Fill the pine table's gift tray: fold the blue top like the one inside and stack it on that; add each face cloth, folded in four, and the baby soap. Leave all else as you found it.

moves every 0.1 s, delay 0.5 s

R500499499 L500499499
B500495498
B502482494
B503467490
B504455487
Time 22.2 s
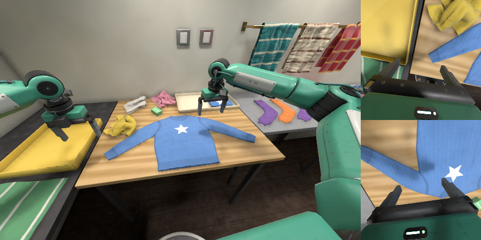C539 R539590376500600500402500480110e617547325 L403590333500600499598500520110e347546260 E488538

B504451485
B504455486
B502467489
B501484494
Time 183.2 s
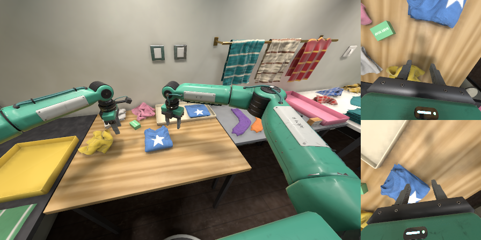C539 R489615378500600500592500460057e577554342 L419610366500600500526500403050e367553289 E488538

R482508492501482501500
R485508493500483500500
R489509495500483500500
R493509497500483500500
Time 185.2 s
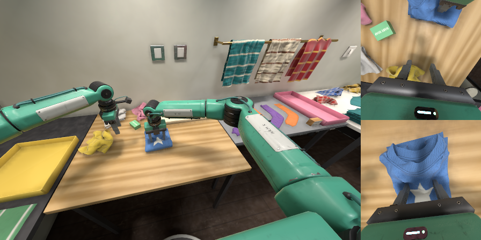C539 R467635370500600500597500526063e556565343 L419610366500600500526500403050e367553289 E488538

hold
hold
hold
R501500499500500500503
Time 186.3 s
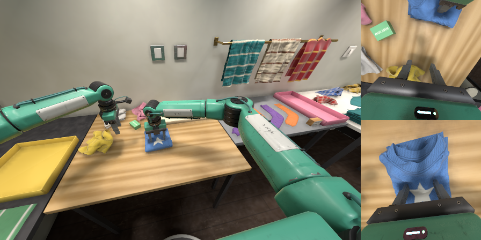C539 R467635370500600500596500526066e556565343 L419610366500600500526500403050e367553289 E488538

R502501495501500500503
R503501493
R503501491500500500497
R503500489
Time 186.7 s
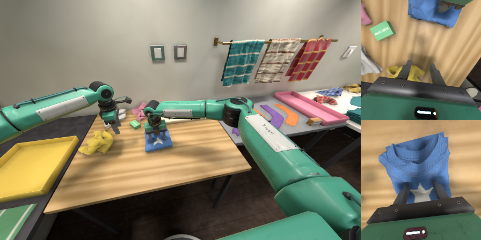C539 R467635370500600500597500526063e556566343 L419610366500600500526500403050e367553289 E488538

R504500489e503499500
R504501489e502499500
R503501490e502498500
R502501492e500501500
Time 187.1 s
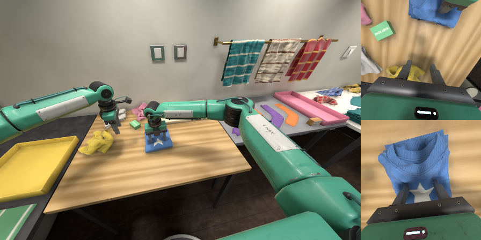C539 R468636369500600501597500526066e557566343 L419610366500600500526500403050e367553289 E488538

R502500495500500500503
hold
R501501498499500499497
hold
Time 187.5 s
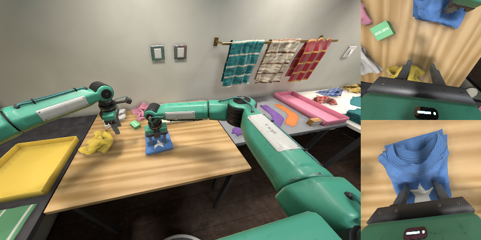C539 R468636366500600501597500526063e559565343 L419610366500600500526500403050e367553289 E488538

R501501498500500500500
hold
hold
hold
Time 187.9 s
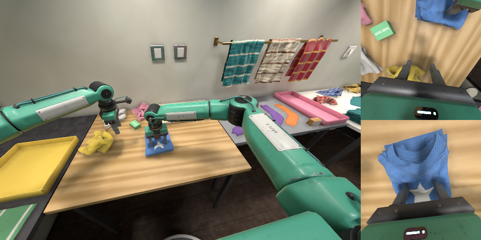C539 R469636363499600501597500526066e560564344 L419610366500600500526500403050e367553289 E488538

R501500498500500500503
hold
hold
R501501498499500499497
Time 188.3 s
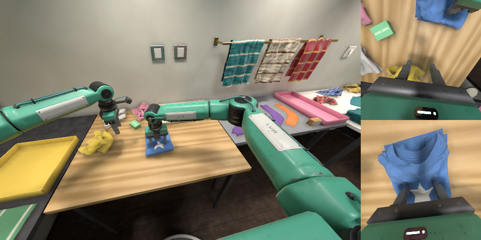C539 R469636363500600500597500526063e560565344 L419610366500600500526500403050e367553289 E488538

hold
hold
hold
hold
hold
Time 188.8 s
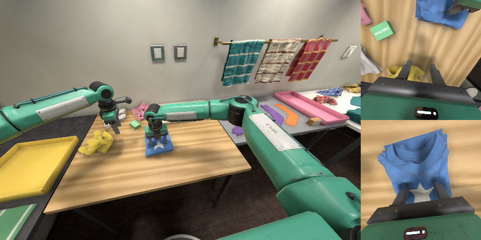C539 R469636363499600501597500526066e560564344 L419610366500600500526500403050e367553289 E488538

hold
R501501499500500500503
hold
R501500498500499500497
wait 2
R501501499
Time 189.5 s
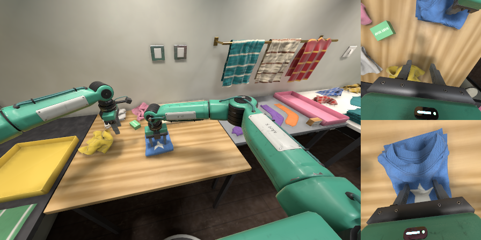C539 R469636363500600500597500525063e560565344 L419610366500600500526500403050e367553289 E488538

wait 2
R501500498500500500503
hold
B499500500
R500501499500500499497 B497500500
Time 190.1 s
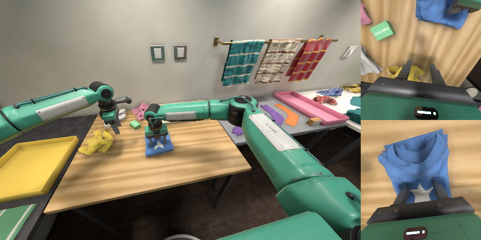C539 R469636363500600500597500526063e560565344 L419610366500600500526500403050e367553289 E488538

B496500500
R501500497500500500500 B495500500
B495499500
B494499500
B493500500
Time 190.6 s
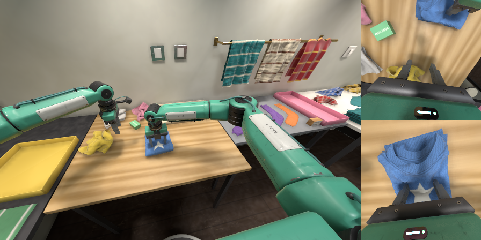C539 R469636363499600500597500526066e560565343 L419610366500600500526500403050e367553289 E488538

B492500500
R501500498500500500503 B491499500
B491499500
B491500500
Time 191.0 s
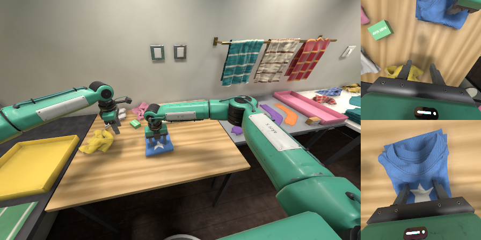C539 R469636363500600500597500526063e560565344 L419610366500600500526500403050e367553289 E488538

R501501499500500499497 B490500500
R500501499 B489499500
B489499500
B490499500
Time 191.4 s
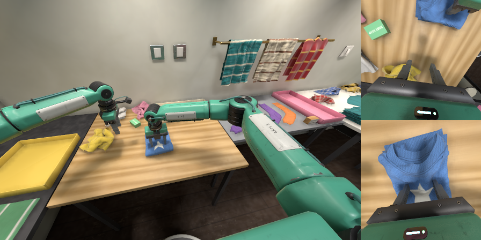C539 R469636363500600500597500526065e560564344 L419610366500600500526500403050e367553289 E488538

B490500500
B490500500
B489499500
R501500497500499500503 B490499500
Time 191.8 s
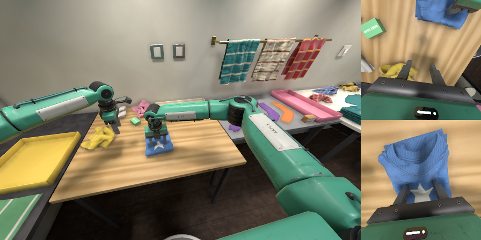C539 R469636363500600500597500525063e560564343 L419610366500600500526500403050e367553289 E488538

B490499500
R501501499500500500497 B491500500
B491500500
B492500500
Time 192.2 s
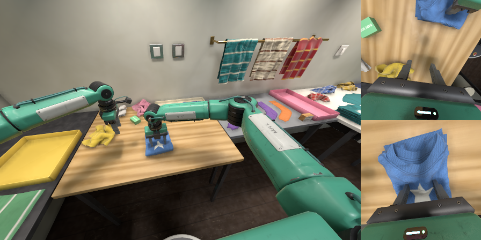C539 R469636363500600500597500525063e559564343 L419610366500600500526500403050e367553289 E488538

B492499500
B493499500
B494499500
R501501498499500500503 B495500500
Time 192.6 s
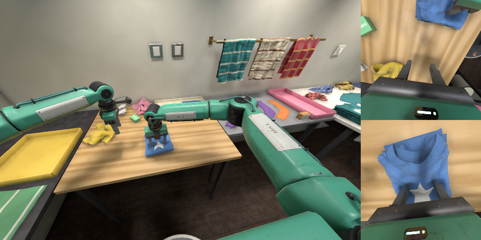C539 R469636363500600501597500526063e559564344 L419610366500600500526500403050e367553289 E488538

B496500500
B497500500
R501500498500500500497
hold
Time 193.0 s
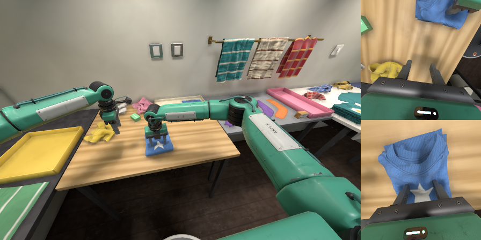C539 R469636363500600501597500526063e560564344 L419610366500600500526500403050e367553289 E488538

B495500500
B483499500
B468498500
B456497500
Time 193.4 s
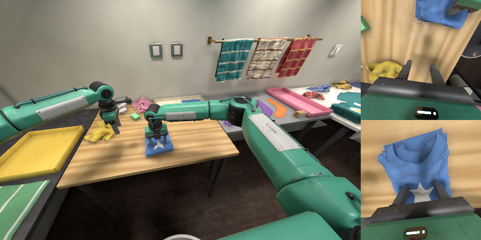C539 R469636363500600500597500525066e560565344 L419610366500600500526500403050e367553289 E488538

B450497501
R501501498500499499503 B452497501
B462498500
R500502502500500500497 B477499500
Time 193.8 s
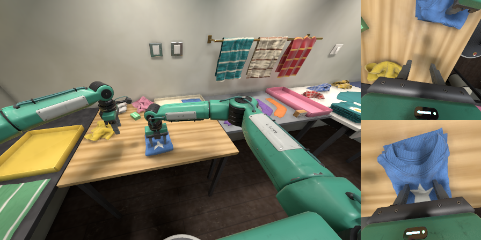C539 R469636363499600500597501525063e561564341 L419611365500600499526499403050e367553286 E488538

hold
hold
hold
hold
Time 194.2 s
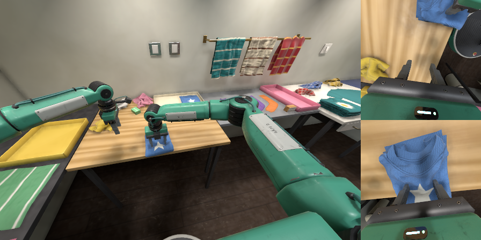C539 R469635363500600500597500526066e559565345 L419609366500600500526500403050e366553290 E488538

hold
R501500498500500500503
hold
hold
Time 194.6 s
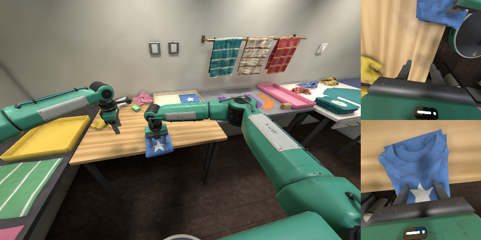C539 R469636364500600500597500526063e559565344 L419610366500600499526500403050e367554289 E488538

hold
hold
hold
R501499499 L503500496506501499504
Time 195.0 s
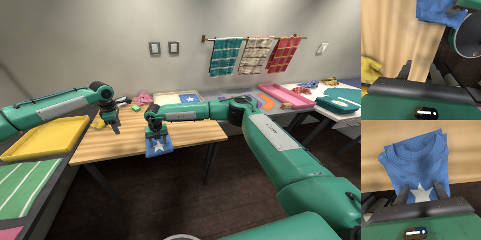C539 R469636363500600500597500526065e560565344 L419610366500600500526500403050e367553289 E488538

L505500492512502498508
R500499499500500500497 L506500488515502497500
L507500485515502497504
R501500499 L509500483514503498500
L511501482514503498505
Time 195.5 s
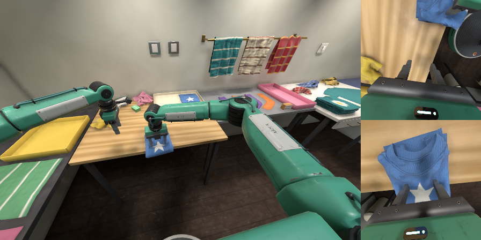C539 R469636363500600500597500526065e560565344 L419610366500600500526500403050e367553289 E488538

L512501481514502497500
L512501480514502497504
R501500499500500500503 L512502480514503497500
L512503480514503497504e489507480
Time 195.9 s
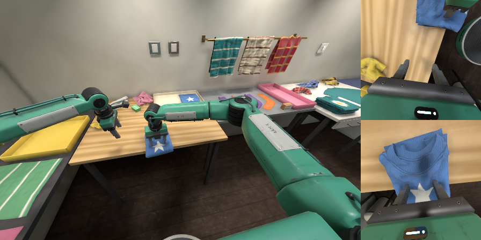C539 R469636363499600500597501526063e560565344 L421611361504598520523518405062e359555280 E488538

L512502482514502497500
L513502483514502498505
L512503485514503498500
L511504488514503498500
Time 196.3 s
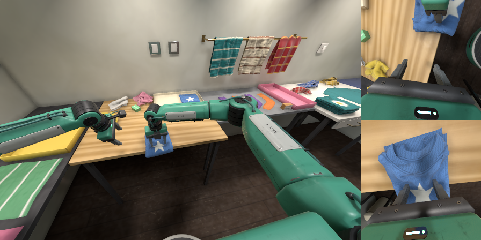C539 R469636363499600500597501526063e560565344 L425611354508592538521535409072e352559269 E488538

L511505490514503499500
L512507492514504500500
L513511493514505501500
L514514493514505502500
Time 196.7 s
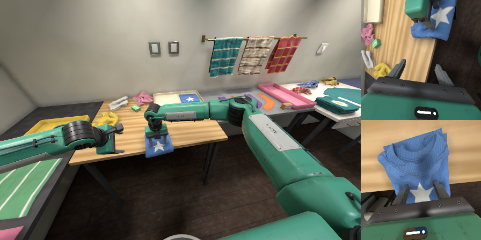C539 R469636363499600499597501526065e560565344 L431613345514580558520555419080e347562261 E488538

L515516493514504502500
L515518494515504502500
L516519495515505502500
L516518496515505501500e507528498
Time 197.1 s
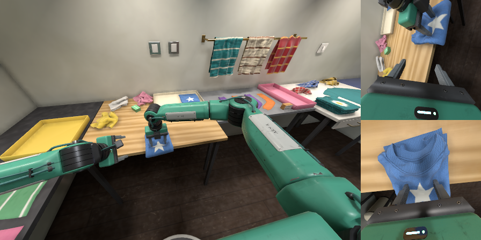C539 R469636363499600499597501526065e560565344 L435615341519566573517571432080e345569255 E488538

L516518496515504501500
L516517497515504502500
L515516498515504502500
L514513499515505502500
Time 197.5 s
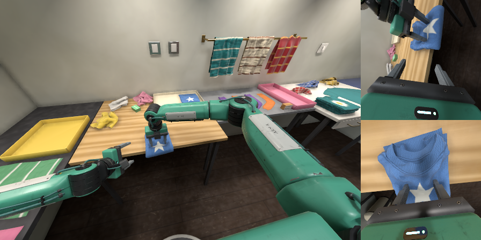C539 R469636363499600499597501526065e560565344 L441623338523549584511584448080e346581253 E488538

L514510499514505502500
L513507501513504501500
L513504504509503501500
L511502508
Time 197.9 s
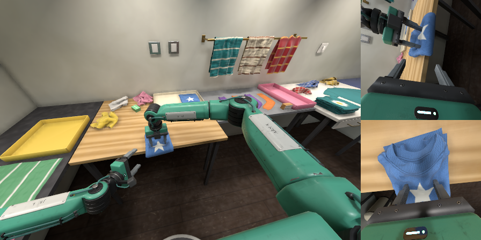C539 R469636363499600499597501526065e560565344 L447630337528533590507593464080e349594252 E488538

L510501512501500500500e509504515
L509501516
L509501518
L508500519
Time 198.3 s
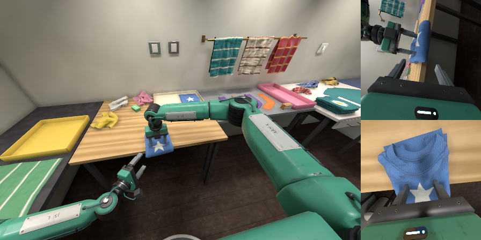C539 R469636363499600499597501526065e560565344 L454636337534511593503599487080e354604250 E488538

L506500519
L505500517501500501500
L504500513
L504499510
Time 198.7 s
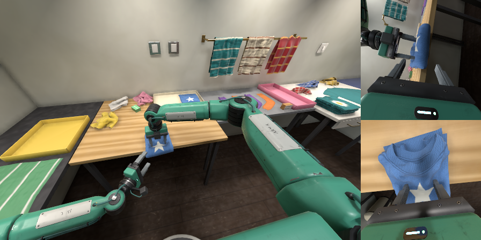C539 R469636363499600499597501526065e560565344 L458637342535508593503600491080e357608255 E488538

hold
hold
hold
hold
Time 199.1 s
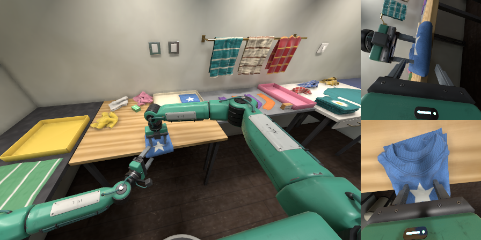C539 R469636363499600499597501526065e560565344 L461638351535508593502600491080e361609260 E488538

L501500500500500500494
hold
hold
L500499499500500500494
hold
